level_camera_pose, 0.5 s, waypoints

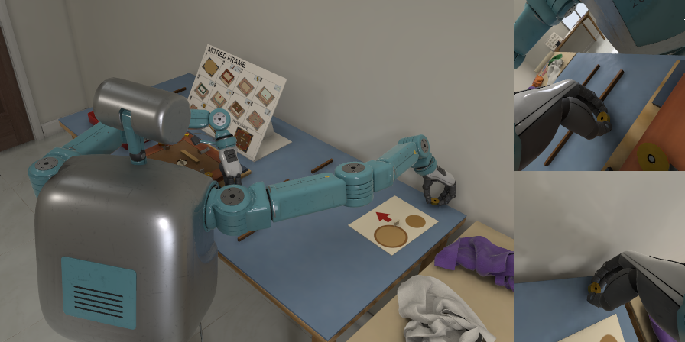R 545 950 1180, 0 100 1, 100 0 -6, 18, tips 15 30 124, 24 63 125, 6 62 125. L -77 950 1221, 0 100 0, -45 0 90, 17, tips 15 -30 124, 23 -61 125, 7 -63 125. Base. Camera 973, 0 58 81, 100 0 0
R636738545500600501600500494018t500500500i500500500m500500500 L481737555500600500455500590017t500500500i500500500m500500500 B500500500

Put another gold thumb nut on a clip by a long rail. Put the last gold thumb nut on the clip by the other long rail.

R628725544500600500600500508003t501515496i499493498m500493497 L474725557500600500415500553002t500485495i499507498m499507497
